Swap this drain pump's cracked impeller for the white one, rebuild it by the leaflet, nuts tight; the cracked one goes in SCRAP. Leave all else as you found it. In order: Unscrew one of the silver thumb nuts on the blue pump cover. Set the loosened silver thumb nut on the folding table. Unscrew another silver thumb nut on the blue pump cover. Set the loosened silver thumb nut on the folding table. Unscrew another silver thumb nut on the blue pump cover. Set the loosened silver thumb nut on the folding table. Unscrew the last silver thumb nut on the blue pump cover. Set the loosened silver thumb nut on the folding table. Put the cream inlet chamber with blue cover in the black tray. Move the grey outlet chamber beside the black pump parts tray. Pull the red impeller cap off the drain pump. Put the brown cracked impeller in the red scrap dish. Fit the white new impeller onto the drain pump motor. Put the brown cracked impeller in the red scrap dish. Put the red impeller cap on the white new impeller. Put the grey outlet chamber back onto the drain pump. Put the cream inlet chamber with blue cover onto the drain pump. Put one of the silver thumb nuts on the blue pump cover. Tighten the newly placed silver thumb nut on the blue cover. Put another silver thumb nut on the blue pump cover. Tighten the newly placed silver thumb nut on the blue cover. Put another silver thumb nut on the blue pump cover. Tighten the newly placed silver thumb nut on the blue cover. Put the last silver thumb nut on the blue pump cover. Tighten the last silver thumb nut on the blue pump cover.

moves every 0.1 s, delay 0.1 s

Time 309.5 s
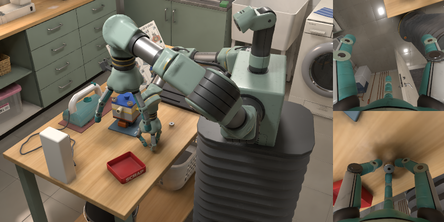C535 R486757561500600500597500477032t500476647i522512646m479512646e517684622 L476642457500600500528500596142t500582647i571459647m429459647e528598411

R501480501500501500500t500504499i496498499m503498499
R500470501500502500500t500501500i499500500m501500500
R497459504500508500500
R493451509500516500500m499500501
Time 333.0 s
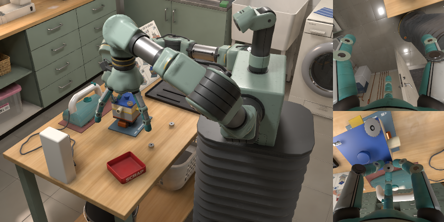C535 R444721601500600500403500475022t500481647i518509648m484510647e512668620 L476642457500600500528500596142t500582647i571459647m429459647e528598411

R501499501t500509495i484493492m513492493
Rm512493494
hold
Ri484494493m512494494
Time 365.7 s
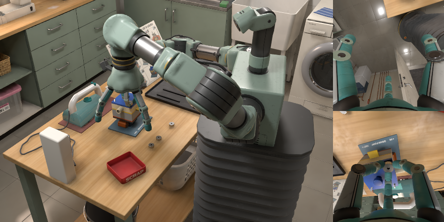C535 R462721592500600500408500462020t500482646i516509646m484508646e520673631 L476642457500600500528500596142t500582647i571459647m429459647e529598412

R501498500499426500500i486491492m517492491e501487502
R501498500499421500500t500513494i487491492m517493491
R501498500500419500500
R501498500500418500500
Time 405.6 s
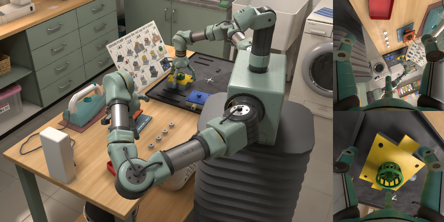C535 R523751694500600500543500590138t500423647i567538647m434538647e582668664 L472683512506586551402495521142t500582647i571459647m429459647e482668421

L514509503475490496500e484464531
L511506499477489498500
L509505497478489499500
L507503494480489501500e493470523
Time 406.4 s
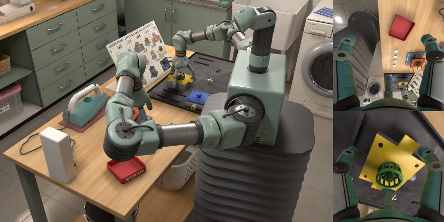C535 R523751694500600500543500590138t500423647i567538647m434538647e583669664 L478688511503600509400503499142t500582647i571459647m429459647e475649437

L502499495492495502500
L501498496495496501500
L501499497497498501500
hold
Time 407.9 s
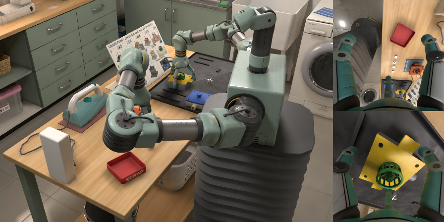C535 R523751694500600500543500590138t500423647i567538647m434538647e583669664 L478687509500600500400500492142t500582647i571459647m429459647e475644440

L485474537503500498500
L479473551505500498500
L475479560506500498500
L473494566506500498500
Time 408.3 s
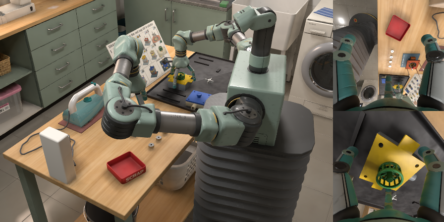C535 R523751694500600500543500590138t500423647i567538647m434538647e583669664 L473680521502600503400502492142t500582647i571459647m429459647e473640449

L471509569506500498500
L471526570506500497500
L470538570507500497500
L470548570507500498500
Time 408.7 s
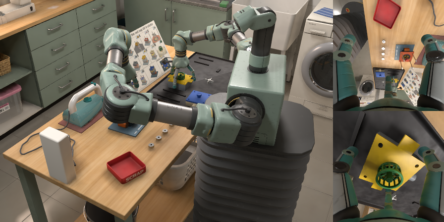C535 R523752694500600500543500590138t500423647i567538647m434538647e583669664 L464683543505599509400506493142t500582647i571459647m429459647e471641467

L471554570507499498500
L471558569507499498500
L472559567507499498500
L475559560506500498500
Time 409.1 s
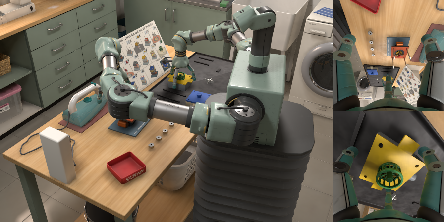C535 R523751694500600500543500590138t500423647i567538647m434538647e583669664 L455699565509598516401510493142t500582647i571459647m429459647e470651486

L480558551506500499500
L486554536
L491548522
L496536510
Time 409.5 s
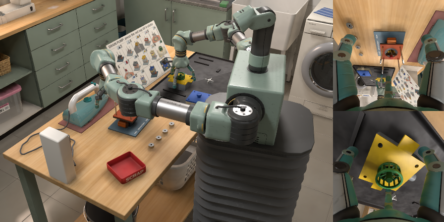C535 R523752694500600500543500590138t500423647i567538647m434538647e583669664 L448716581511597521401513494142t500582647i571459647m429459647e476662505

R501497498 L499525503
R501493498 L501514499
R501487498
R501476498
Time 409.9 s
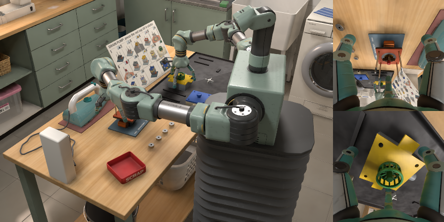C535 R523751694500600500543500590138t500423647i567538647m434538647e583668664 L447725583511597521401512494142t500582647i571459647m429459647e478668509

R501465498 L501499498
R499453496500501500500
R496445492500502500500t500503500i497499500m503498500
R492440486500505500500t500511500i490495500m509494500
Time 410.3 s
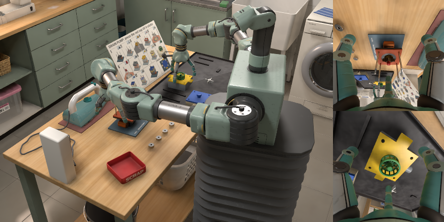C535 R522741693500600500543500590137t500423647i566538647m434538647e585666664 L447725583510597521401512494142t500582647i571459647m429459647e478668509

R487439480500507500500m509495499
R482441473500509500500t500509499i491495499m509495499
R479446469500510500500t500506499i491495499m509495499
R477456466500511500500t500505500i491495500m510494500
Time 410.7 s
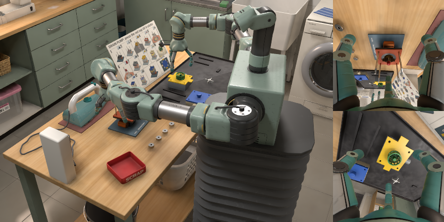C535 R518723688500600500550500587112t500435647i555532647m445532646e586660664 L447725583510597521401512494142t500582647i571459647m429459647e478668509

R477467465500511500500t500506500i490494500m511494500
R477480465500511500500t500507500i489494500m511494500
R477489465500512500500t500508500i490494500m511494500
R477495465500512500500t500508500i490494500m510494500
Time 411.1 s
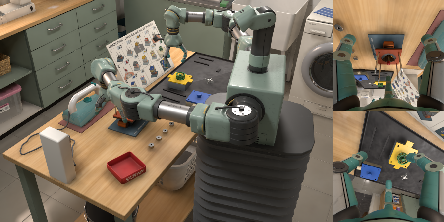C535 R511713678499600500560500580088t500443647i543525647m457525646e582656664 L447725583510597521401512494142t500582647i571459647m429459647e478668509

R476498465500512500500t500508500i490494500m510494500e474496496
R476498465500511500500t500508500i490494500m510494500
R476498465500511500500t500511500i489494500m510494500
R476498465499511500500t500512500i489494500m510494500 L502499498
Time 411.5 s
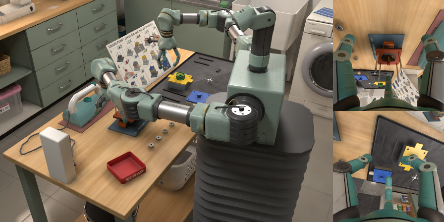C535 R503713667500600500569500572063t500453647i532518647m469518646e575655663 L447725583510597521401512494142t500582647i571459647m429459647e478668509

R476498465499512500500t500512500i489494500m510494500
R476498464500512500500t500512500i495497500m506497500
R477499464500512500500t500512500i495497500m504497500
R477499464500511500500t500512500m503498500
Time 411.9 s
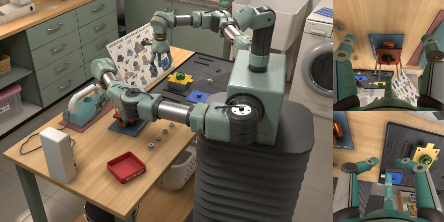C535 R496713657500600500578500563038t500468647i521513647m479512647e567655661 L447725583510597521401512494142t500582647i571459647m429459647e478668509

R477498465500511500500t500503499i493496498m506496498
R476498465500511501500t500512495i481489491m519489491
R476498465500511501500t500504499i496497498m504498499
R476499465500512501500t500514495i487492492m513493493
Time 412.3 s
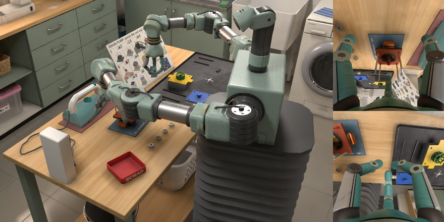C535 R488713647500600500585500553012t500480644i509506643m490505642e559655658 L447725583510597521401512494142t500582647i571459647m429459647e478668509

R476498465500512500500t500497503i510506505m490506505
R476498465500512500500
R476498465500511500500
R477499465500511500500
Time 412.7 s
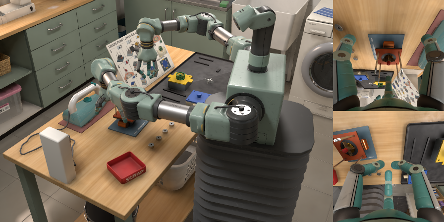C535 R480713636500600500591500542021t500480646i515509646m485509646e550656655 L447725583510597521401512494142t500582647i571459647m429459647e478668509

R477499465500511500500i502501500
R477498464500512500500
R476498464500512500500
R476498465500512501500
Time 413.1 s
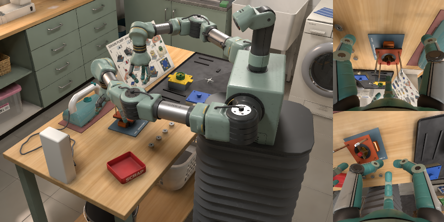C535 R473713626500600500595500531026t500479647i518511647m482510647e541656649 L447725583510597521401512494142t500582647i571459647m429459647e478668509

R476498465500511501500
R477498465500511501500
R477499465500511500500
R479500467500511500500
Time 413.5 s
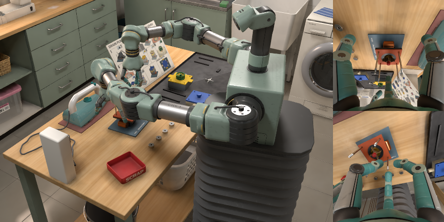C535 R465713616500600500598500519026t500479647i518511646m482510647e532657643 L447725583510597521401512494142t500582647i571459647m429459647e478668509

R481502471500510500500
R485505477500507500500
R490508484500505500500
R495507490
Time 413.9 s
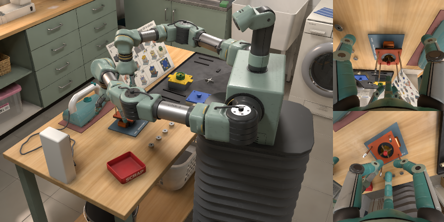C535 R459714607500600500600500509026t500479647i518511646m482510647e524658636 L447725583510597521401512494142t500582647i571459647m429459647e478668509

hold
R500501497
hold
hold
hold
